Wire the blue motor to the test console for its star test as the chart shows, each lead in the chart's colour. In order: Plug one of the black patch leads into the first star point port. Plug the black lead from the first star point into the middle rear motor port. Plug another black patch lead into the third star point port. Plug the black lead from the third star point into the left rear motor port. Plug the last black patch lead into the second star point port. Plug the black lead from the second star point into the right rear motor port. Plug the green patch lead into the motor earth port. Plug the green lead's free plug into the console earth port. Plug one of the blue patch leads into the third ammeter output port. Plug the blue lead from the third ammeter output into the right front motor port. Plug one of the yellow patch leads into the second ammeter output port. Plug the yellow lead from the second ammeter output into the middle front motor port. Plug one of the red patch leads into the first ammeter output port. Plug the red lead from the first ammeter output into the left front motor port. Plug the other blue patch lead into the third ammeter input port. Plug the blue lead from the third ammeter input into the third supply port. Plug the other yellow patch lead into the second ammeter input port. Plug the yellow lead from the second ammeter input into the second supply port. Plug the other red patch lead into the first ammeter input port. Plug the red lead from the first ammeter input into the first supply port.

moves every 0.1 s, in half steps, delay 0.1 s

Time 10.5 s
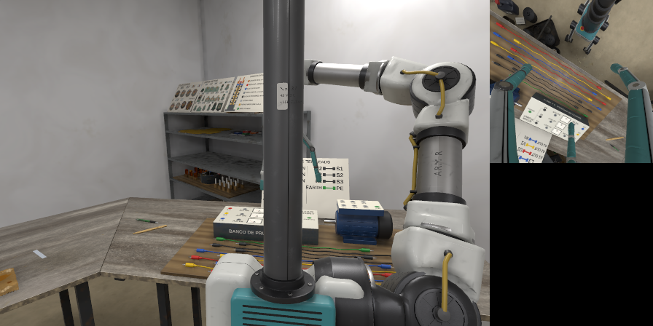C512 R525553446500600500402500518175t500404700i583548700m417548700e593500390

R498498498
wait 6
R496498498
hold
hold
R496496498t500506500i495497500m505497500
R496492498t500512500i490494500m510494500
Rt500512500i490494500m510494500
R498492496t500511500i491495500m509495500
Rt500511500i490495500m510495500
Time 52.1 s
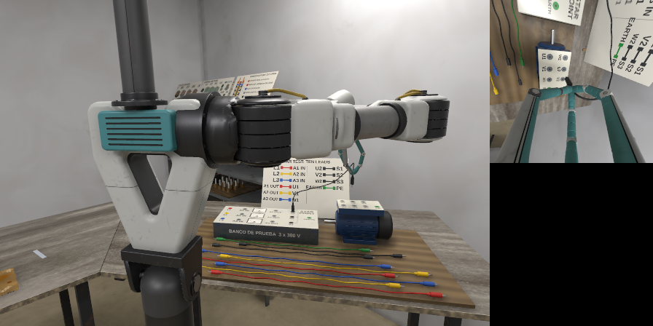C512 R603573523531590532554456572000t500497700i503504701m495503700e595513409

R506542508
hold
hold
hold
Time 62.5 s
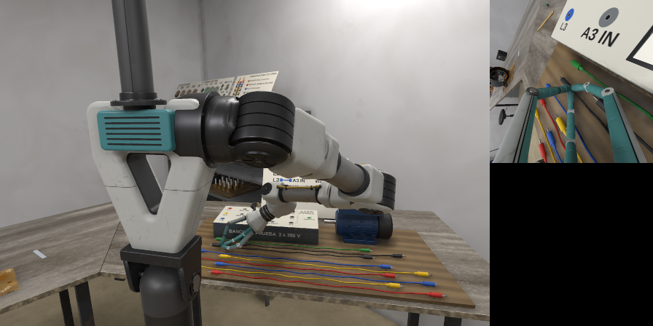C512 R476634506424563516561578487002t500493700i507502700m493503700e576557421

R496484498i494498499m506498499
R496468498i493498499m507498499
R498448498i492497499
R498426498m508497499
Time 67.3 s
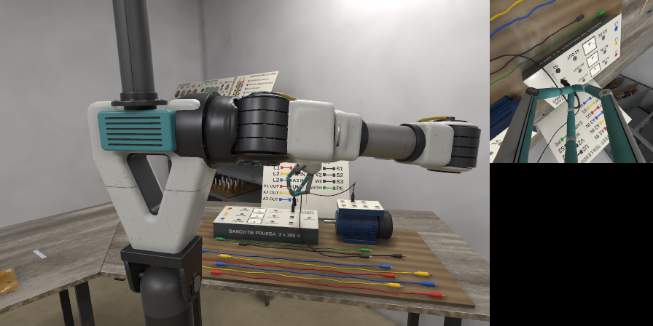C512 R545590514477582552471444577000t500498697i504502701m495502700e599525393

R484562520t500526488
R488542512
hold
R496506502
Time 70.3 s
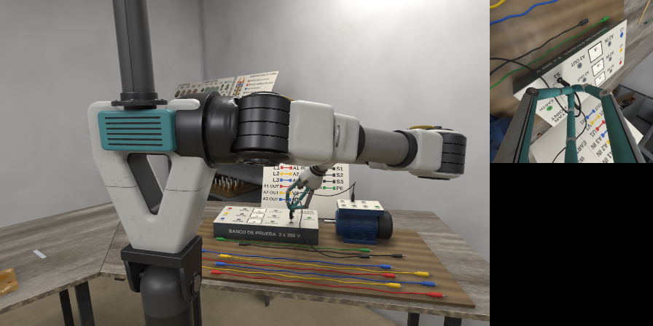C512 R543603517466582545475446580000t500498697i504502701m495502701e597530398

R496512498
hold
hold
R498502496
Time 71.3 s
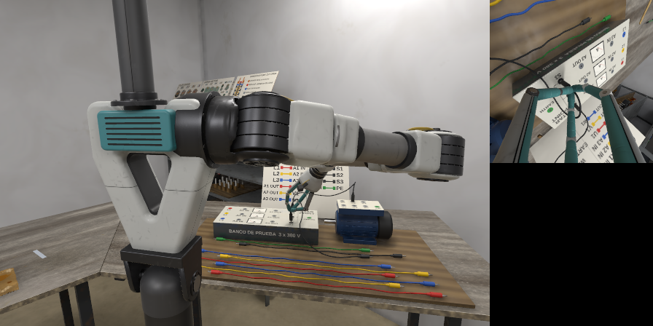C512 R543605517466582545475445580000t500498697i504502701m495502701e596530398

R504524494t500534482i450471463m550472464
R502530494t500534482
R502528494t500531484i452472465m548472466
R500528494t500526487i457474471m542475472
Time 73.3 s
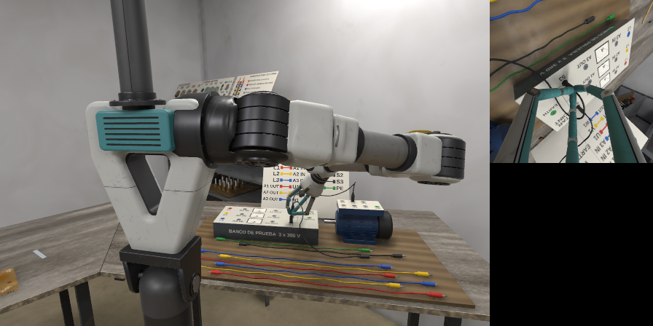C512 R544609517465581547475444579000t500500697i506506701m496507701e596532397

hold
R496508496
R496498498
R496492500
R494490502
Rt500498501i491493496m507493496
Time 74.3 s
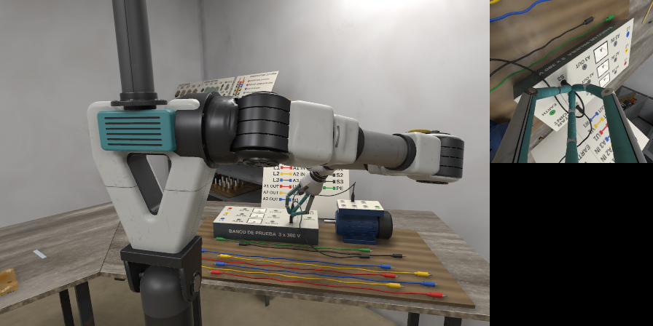C512 R544608517466582545475446580007t500489699i508505699m493505699e596532398

R514464480t500493500i507504500m489505500e512472478
R521440466498498496500m490505500e515462468
R527422455496494492500m496502500
R531418455490488484500
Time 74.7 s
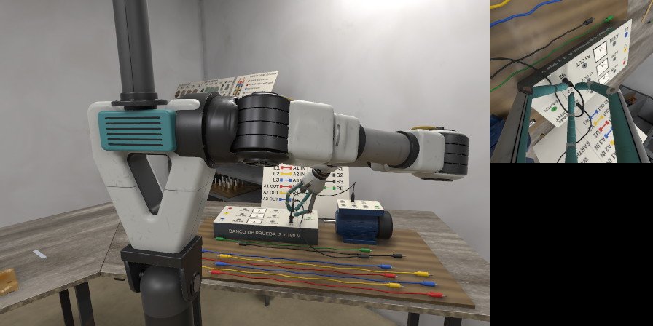C512 R546603514466583545474446580024t500482700i515509699m483510699e598527394

R529424459481482474500m501500500
R531438463475478469500
R531450467473476465500
R535464467473474463500
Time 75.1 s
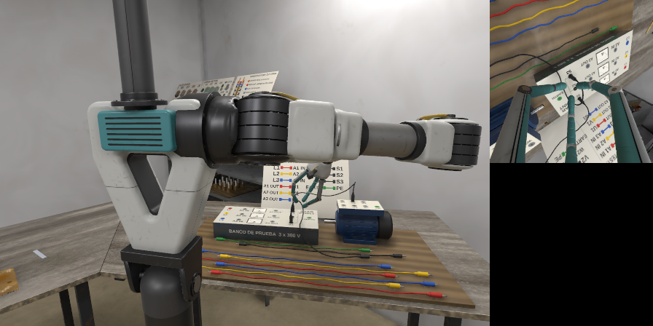C512 R552592507474590534461457581025t500482700i516509699m484510699e599521395

R537478465473474463500
R537494465473474461500
R537506467473474461500
R535514471473474461500
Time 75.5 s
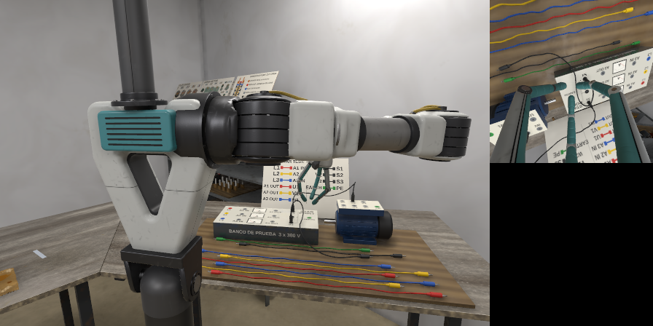C512 R560590501489598518443479579025t500482700i516509699m484510699e597519401

R533518473475474463500
R531522475475474463500
R529526475475476463500e483496544
R529528475473476461500
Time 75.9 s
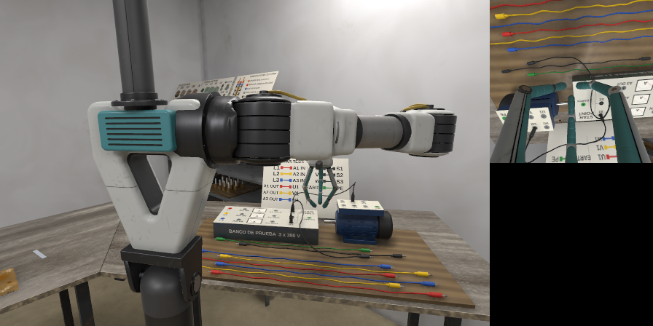C512 R566593496507600505430502571025t500482700i516509699m484510699e595519408

R527528475473476461500
R527530475473474461500
R527532473475474463500
R527536473475474463500
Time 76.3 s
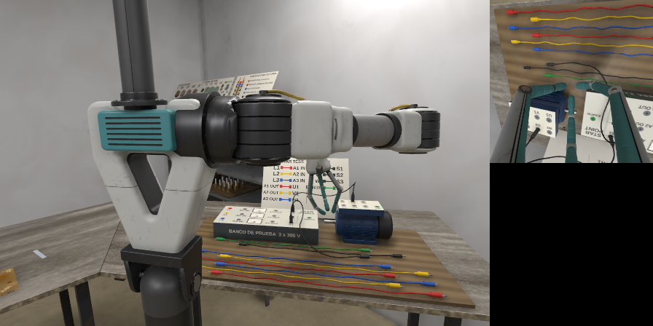C512 R573598491528596493424527559025t500482700i516509699m484510699e592519415

R525538473475474463500
R523542475475474463500
R522546478475474463500
R520552478475474463500
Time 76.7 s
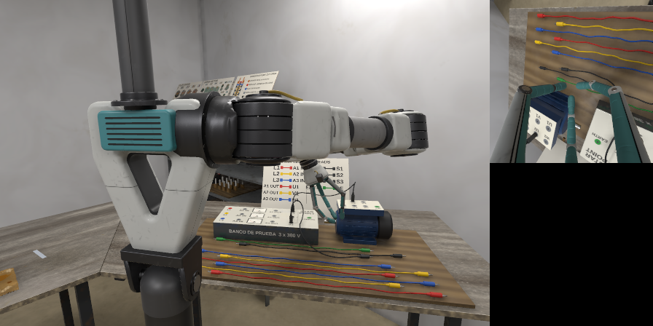C512 R579605487550585485425551541025t500482700i516509699m484510699e588522421

R520556478473474461500
R518562482475474461500
R516568484475476463500e463538543
R516572486481480470500
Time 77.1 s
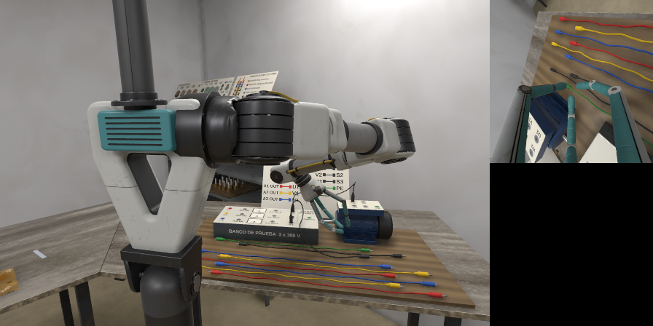C512 R584614484569571482433571522025t500482700i516509699m484510699e583528427

R516574488488486480500
R514568490
R512554492
R506534494
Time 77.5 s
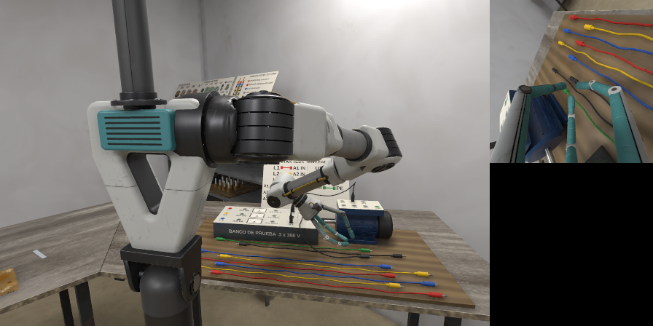C512 R587623482575563483438577514025t500482700i516509699m484510699e580534430

R502516496500500500500
hold
hold
hold
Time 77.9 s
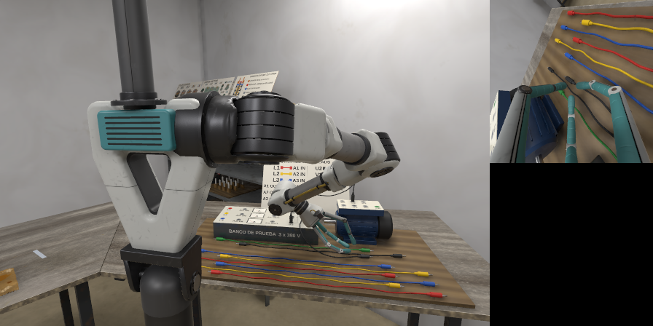C512 R588627482575563483438577514025t500482700i516509699m484510699e579535430

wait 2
R510504490500492500500t500504500i497498500m504498500
R522512482500484500500
R527520475500478498500t500501500i498499500m501499500
R524524477500478500500t500507498i491495497m507495498
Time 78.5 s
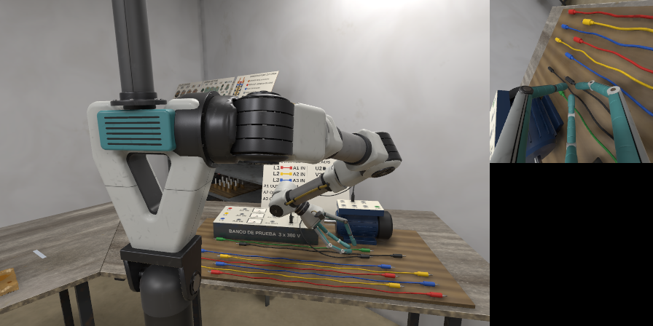C512 R590629480576563487438577510018t500485700i513507699m487508699e582535427

R514524486t500501500i499500500m501499500
R504524494500492500500
R500522498t500497501
R498520498
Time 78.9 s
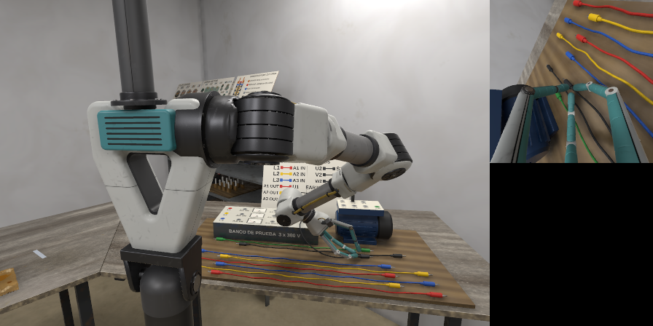C512 R592633479577563492437578506015t500486699i512507699m488506699e583536424

hold
R496506498
Ri501502501m499502501
Rt500503500i498501501m502501501
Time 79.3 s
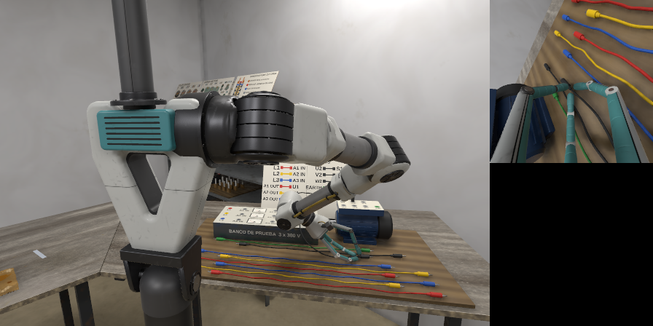C512 R592634479577563492437578506014t500486699i512505699m488505699e582537425

Rt500505500i496500501m504501501
Rt500505500m504500501
Rt500505500i495500500m505500500
Rt500505500i495500500m505500500
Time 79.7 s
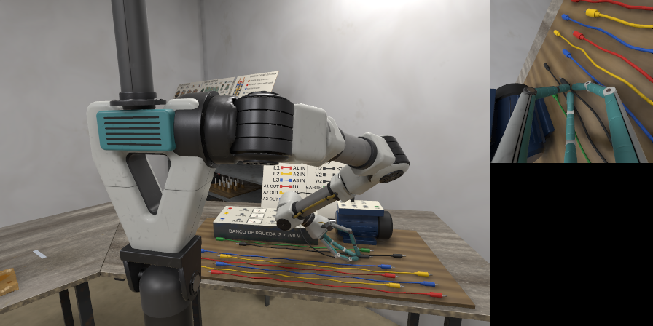C512 R592634479577563492437578506004t500492700i508502699m492502699e582537425

Rt500501500i495500500m505500500
Ri495499500m505499500
R500492498i494499500m506499500
R500484498i494498499m507499499
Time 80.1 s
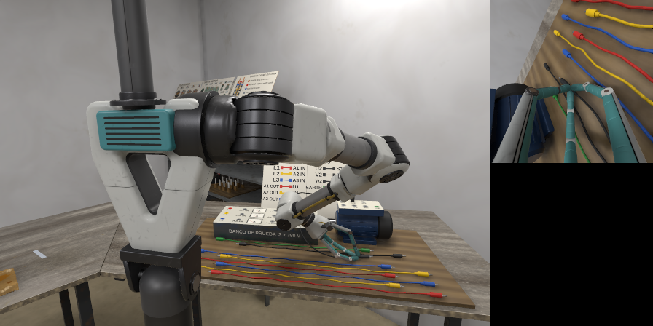C512 R592634479577563492437578506002t500492700i506501700m493501700e582537425

R500466498t500500499i493498499m508498499
R498448498t500505499i492497497m508497497e514470494
R496424498t500513496i482492492m518492492
R496412498t500520492i473487486m527487486
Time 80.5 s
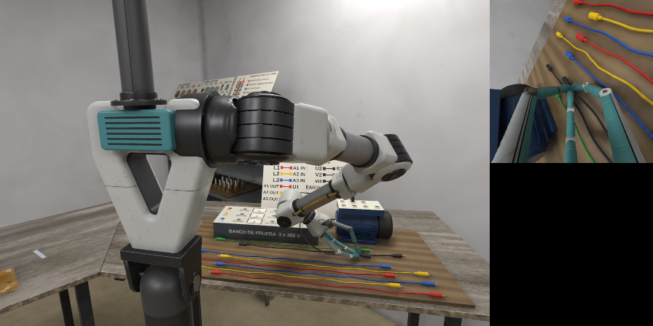C512 R592630479577563492437578506000t500493700i506501701m494501701e584534424

R496426498t500521491i470485484m530485484
Rt500520491i470484484
hold
hold
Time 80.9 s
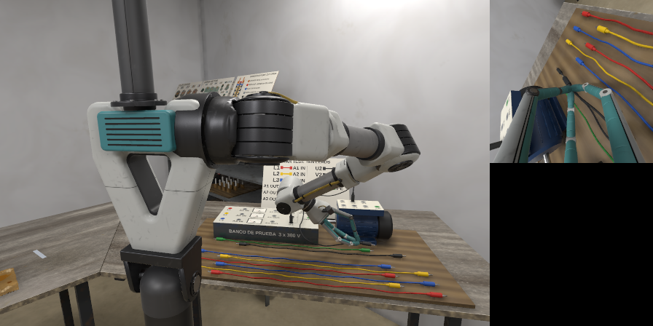C512 R592619479577563492437577506000t500496698i505502701m495502701e586529422

hold
hold
hold
hold
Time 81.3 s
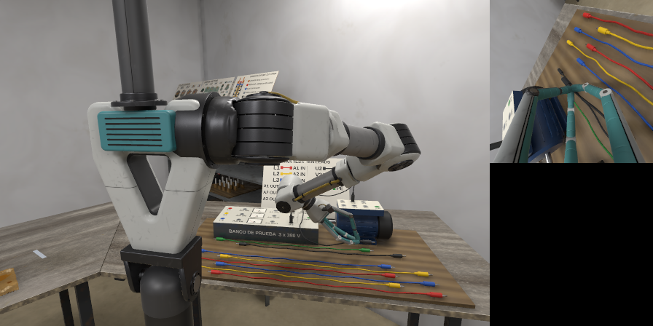C512 R592619479577563492437578506000t500497698i505502701m495502701e586529422

hold
hold
R498472506506506502500t500524488i462479477m537479477
R498448512514512504500t500526487i460478475m539478475
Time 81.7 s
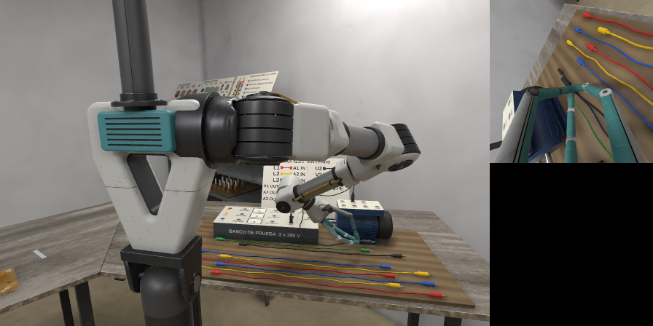C512 R592619479577563492437578506000t500497698i505502701m495502701e586529422

R500426522524522507500
R501420526530528511500m540478475
R501420532534532513500e516464482
R499422534534534513500m539477475
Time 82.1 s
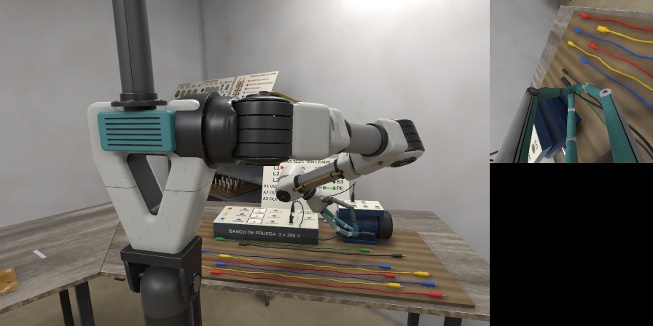C512 R592609482573567492436573523000t500499696i505502701m496503701e589525419

R499424536536534513500
R499426536536534513500t500524489
R499428536536534513500
R499430534536534513500
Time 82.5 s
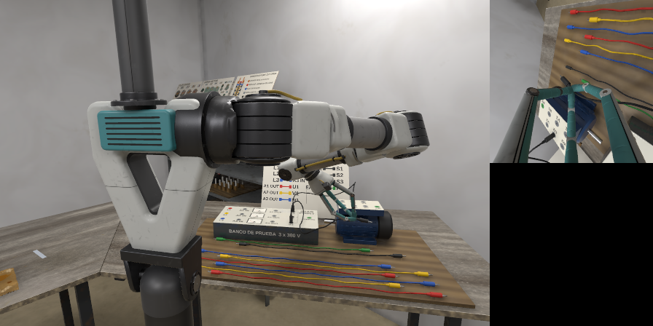C512 R592599488567574493437561548000t500499696i505502701m496503701e590520418

R499432532536536513500
R499434532536534513500
R499434532536534515500
R497436532536534515500e508480486
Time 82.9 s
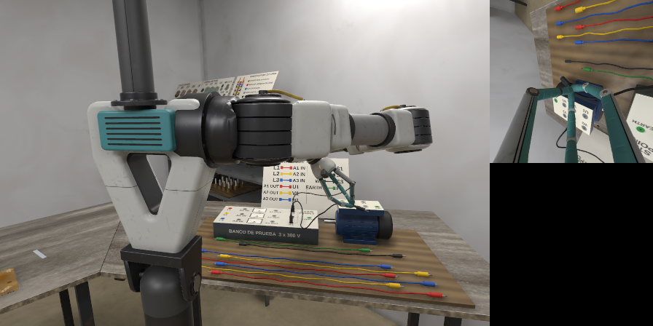C512 R592588495559581497445543572000t500499696i505502701m496503701e591517416

R495438530536534515500e506480492
R493442530536534513500e506482490
R491446528536534513500
R491446526536534513500
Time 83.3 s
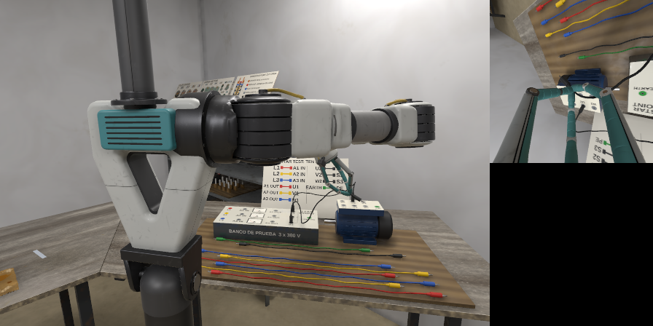C512 R591580499553585502456526586000t500499696i505502701m496503701e592514415

R489450526536534513500
R489452526536534513500
R485456526536534513500
R485458526536536515500
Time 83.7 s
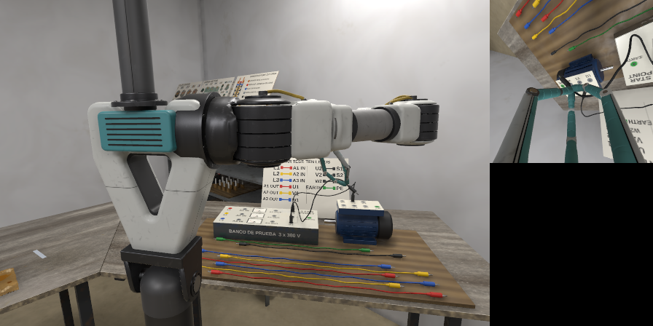C512 R589572505547588510474503596000t500499696i505502701m496503701e592513414

R483462524536536515500
R483466526536534515500
R483472526536534513500
R485476528536534513500
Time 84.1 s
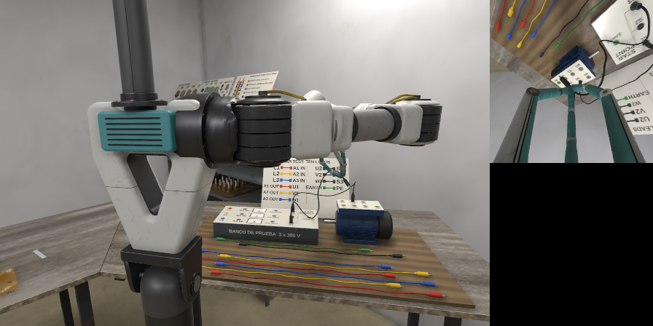C512 R587568509543589518491484598000t500499696i505502701m496503701e593514413

R487482530538534513500
R491488532538534513500e504508492
R497498532536534513500
R505506532536534513500
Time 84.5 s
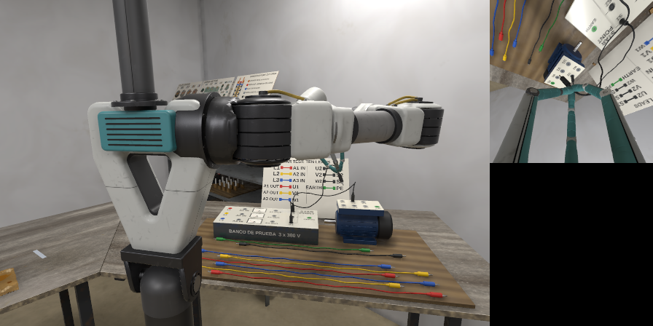C512 R585565516541587529513463592000t500499696i505502701m496503701e593515412

R513516530536534515500
R521524528538534515500
R525530523538534513500
R528540519536534513500
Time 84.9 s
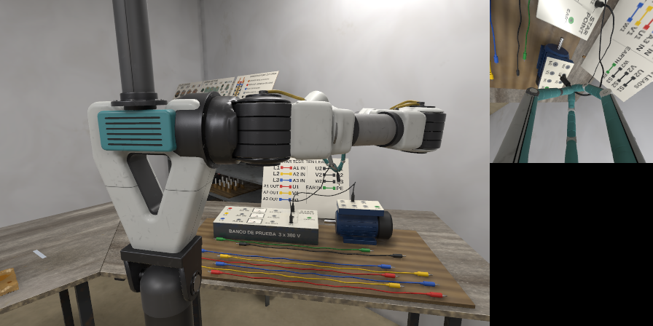C512 R588568521540584537531450581000t500499696i505502701m496503701e594519410

R528550517532530511500
R528558515528524509500
R522560516520516506500
R516554514
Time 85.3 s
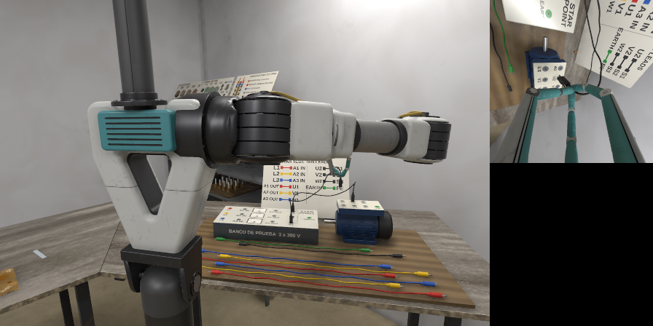C512 R593576524542579544546440565000t500499696i505502701m496503701e595525406

R508538510
hold
R500506502500500500500
hold
